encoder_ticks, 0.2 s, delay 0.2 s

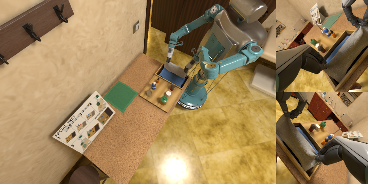R joints 33 25 -35 105 47 -76 -11, 462 -99 146, 0 0 -100, 60 80 0, 0, tips 22 40 124, 22 57 127, 6 49 123. L joints 84 10 -113 122 47 -106 146, 339 58 146, -1 0 -100, -87 -49 0, 0, tips 15 -41 123, 21 -56 126, 4 -52 124. Torso joints 390. Base. Camera 997 702 1223, -13 -44 -89, -97 26 1
2422,2338,1648,3246,2577,1184,1925,0,22,40,124,22,57,127,6,49,123,3002,2164,757,3441,2588,843,3713,0,15,-41,123,21,-56,126,4,-52,124,390,0,0,2048

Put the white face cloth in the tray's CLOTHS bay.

2393,2358,1654,3263,2580,1199,1918,0,21,78,103,18,27,111,5,41,118,2983,2143,748,3428,2578,837,3727,0,20,-76,104,19,-29,112,5,-42,118,390,0,0,2048
